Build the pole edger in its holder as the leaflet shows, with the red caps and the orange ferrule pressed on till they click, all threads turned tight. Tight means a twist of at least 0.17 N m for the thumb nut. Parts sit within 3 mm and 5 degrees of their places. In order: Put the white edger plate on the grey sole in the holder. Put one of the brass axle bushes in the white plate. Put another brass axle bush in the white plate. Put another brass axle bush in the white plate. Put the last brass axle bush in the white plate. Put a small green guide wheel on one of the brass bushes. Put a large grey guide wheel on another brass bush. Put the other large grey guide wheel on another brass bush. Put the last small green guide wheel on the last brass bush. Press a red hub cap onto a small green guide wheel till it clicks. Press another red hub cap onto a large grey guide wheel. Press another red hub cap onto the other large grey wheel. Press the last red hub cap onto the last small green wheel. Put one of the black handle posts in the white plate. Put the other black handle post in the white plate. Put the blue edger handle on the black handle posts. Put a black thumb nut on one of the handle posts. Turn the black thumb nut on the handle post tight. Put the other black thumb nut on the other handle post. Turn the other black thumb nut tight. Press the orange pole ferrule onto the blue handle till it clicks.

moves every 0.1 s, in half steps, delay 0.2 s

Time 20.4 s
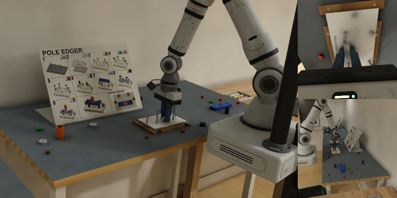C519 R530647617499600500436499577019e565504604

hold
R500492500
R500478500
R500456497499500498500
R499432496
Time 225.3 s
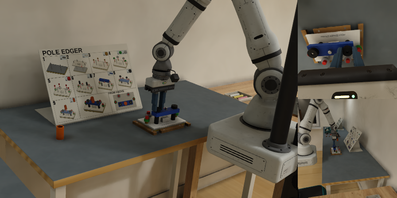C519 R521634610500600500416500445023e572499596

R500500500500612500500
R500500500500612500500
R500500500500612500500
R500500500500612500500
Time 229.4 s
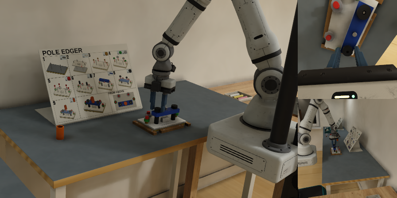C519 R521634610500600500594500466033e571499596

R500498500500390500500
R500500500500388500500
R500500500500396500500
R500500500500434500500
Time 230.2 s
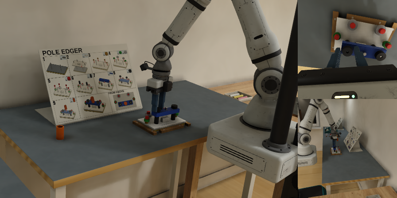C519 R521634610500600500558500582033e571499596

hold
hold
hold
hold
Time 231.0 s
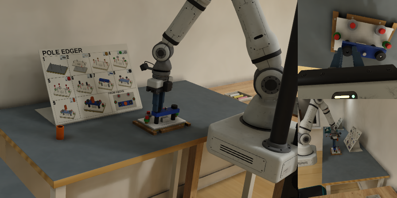C519 R521634610500600500559500580022e571499596

R500500500500612500500
R500500500500612500500
R500500500500612500500
R500500500500612500500
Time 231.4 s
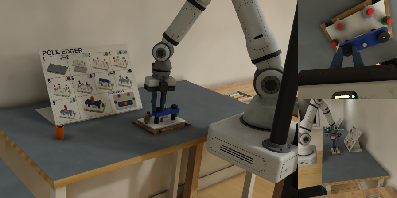C519 R521634610500600500597500525022e571499596

R500500500500612500500
R500500500500612500500
R500500500500612500500
R500500500500612500500
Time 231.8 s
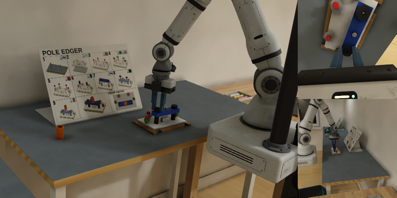C519 R521634610500600500585500447022e571499596

R500500500500610500500
R500500500502610499500
R500500500502612499500
R500500500500612500500
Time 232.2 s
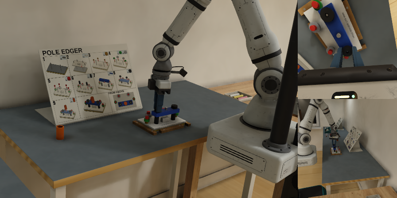C519 R521634610499600500521500402022e572499596

R500500500500612500500
R500500500500612500500
R500500500500612500500
R500500500500612500500
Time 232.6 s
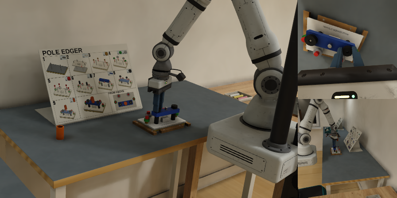C519 R521634610500600500445500417022e571499596

R500500500500612500500
R500500500500612500500
R500500500500612500500
R500500500500610500500
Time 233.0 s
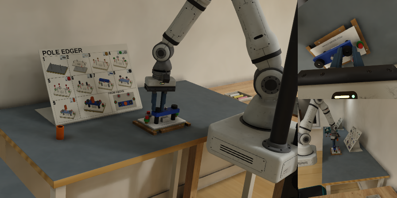C519 R521634610500600500402500482022e571499596

R500500500500610500500
R500500500500612500500
R500500500500612500500
R500500500500612500500
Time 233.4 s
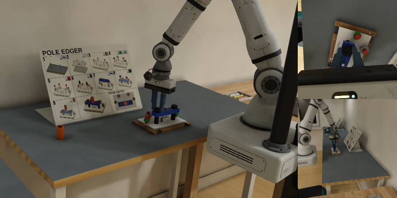C519 R521634610499600500419500558022e571499596

R500500500500604500500
R500500500500568500500
hold
hold
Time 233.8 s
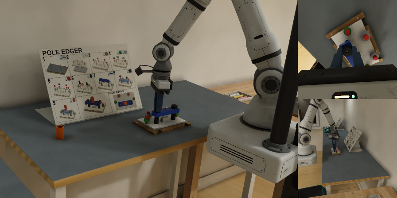C519 R521634610499600500484500599022e571499596

hold
R500500500500500500510
hold
hold
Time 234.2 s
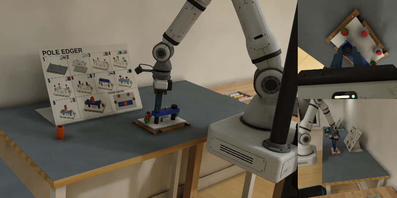C519 R521634610499600500495500600022e571499596

hold
R502500499500476500500
R502500499500434500500
R500498500500402500500
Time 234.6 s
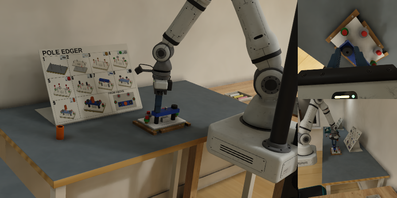C519 R521634610499600500494500600032e571499596

R500498500500390500500
R500500500500388500500
R500500500500388500500
R500500500500388500500
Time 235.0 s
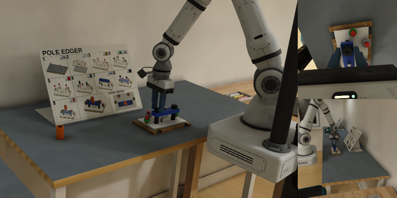C519 R521634610499600500432499573032e572499596

R500500500500388500500
R500500500500388500500
R500500500500388500500
R500500500500390500500
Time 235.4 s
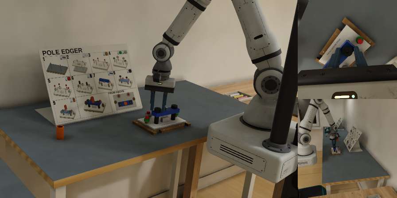C519 R521634610499600500400499502032e571499596

R500500500500390500500
R500498500500388500500
R500498500500388500500
R500500500500388500500
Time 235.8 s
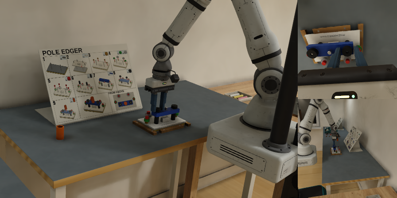C519 R521634610499600500429499429032e571499596

R500500500500388500500
R500500500500388500500
R501500502500390500500
R501500502500390500500
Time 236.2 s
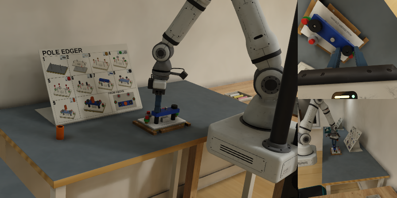C519 R521634610500600500502500400032e571499596

R500500500501388502500
R500498500501388502500
R502498499500388500500
R500500500500388500500
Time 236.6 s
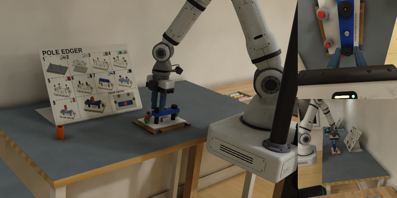C519 R521634610499600500573501432032e571499596

R500500500500388500500
R500500500500390500500
R500500500500390500500
R500500500500388500500
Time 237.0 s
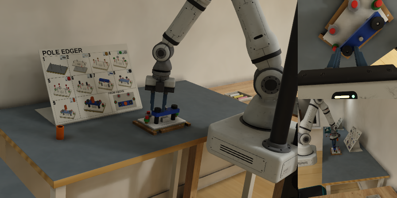C519 R521634610500600500600500505032e571499596

R500500500500388500500
R500500500500412500500
R500500500500456500500
R500500500500488500500
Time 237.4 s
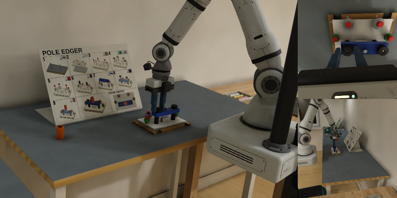C519 R521634610500600500567500575032e571499596

hold
R500498500500500500467
hold
hold
hold
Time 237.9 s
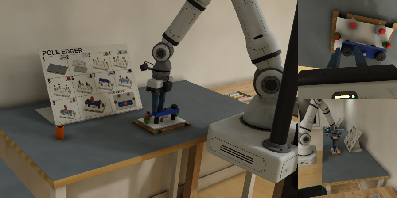C519 R521634610500600500558500582032e571499596

hold
hold
R500500500501524502500
R500500500501568502500
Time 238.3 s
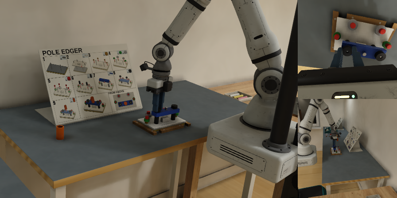C519 R521634610500600500558500582022e571499596

R500500500500600500500
R500500500500610500500
R500500500500610500500
R500500500500610500500
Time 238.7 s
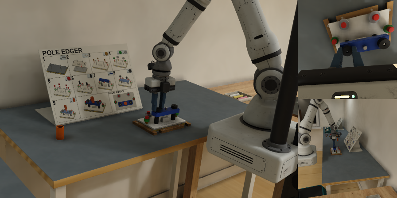C519 R521634610500600500590500543022e571499596

R500500500500612500500
R500500500500612500500
R500500500500612500500
R500500500500612500500
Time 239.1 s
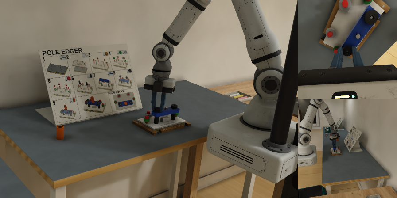C519 R521634610500600500594500465022e571499596

R500500500500612500500
R500500500500612500500
R500500500500612500500
R500500500500612500500
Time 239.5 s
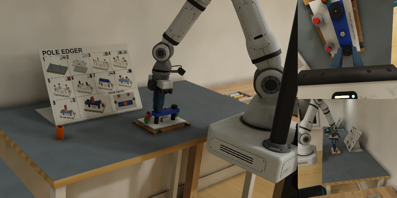C519 R521634610500600500540500408022e571499596

R500500500500610500500
R500500500500610500500
R500500500500612500500
R500500500500612500500
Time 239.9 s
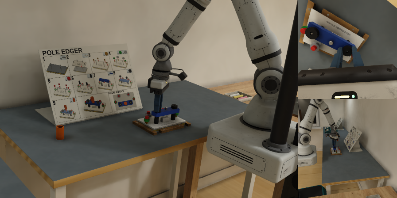C519 R521634610500600500463500407022e571499596

R500500500500612500500
R500500500500612500500
R500500500500612500500
R500500500500612500500
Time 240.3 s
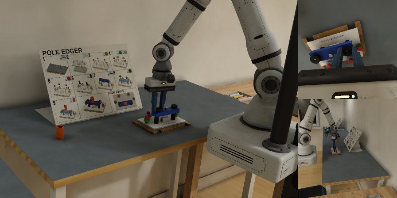C519 R521634610499600500407499463022e571499596

R500500500500612500500
R500500500500612500500
R500500500500610500500
R500500500500610500500
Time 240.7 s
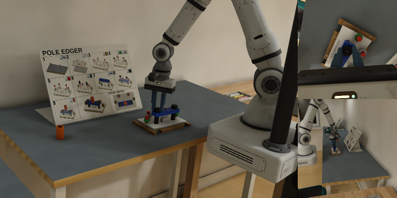C519 R521634610499600500409499541022e571499596

R500500500500612500500
R500500500500612500500
R500500500500588500500
R500500500500546500500
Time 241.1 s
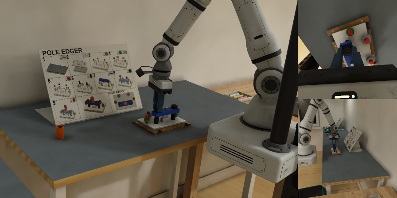C519 R521634610499600500466499594022e571499596

hold
hold
hold
R500500500500500500511
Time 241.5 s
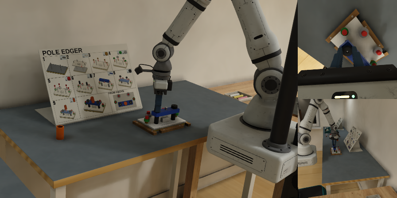C519 R521634610499600500496500600022e571499596

hold
hold
hold
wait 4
R502500499500476500500
